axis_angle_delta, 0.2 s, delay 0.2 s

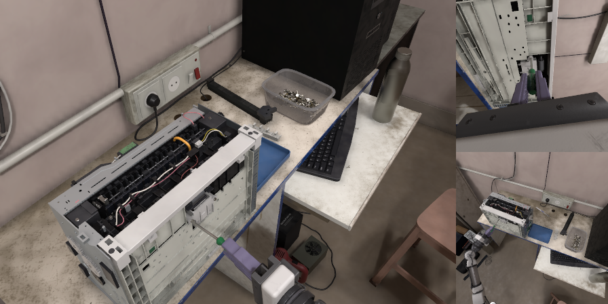R 752 215 947, 99 -17 1, 2 13 99, 15. Camera 543 493 1521, 44 -57 -70, -80 -60 -1

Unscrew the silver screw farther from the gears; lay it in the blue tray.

position: 0.1 -0.2 0.0; rotation: 0.23 -0.26 0.94 0.1; gripper: 0.0
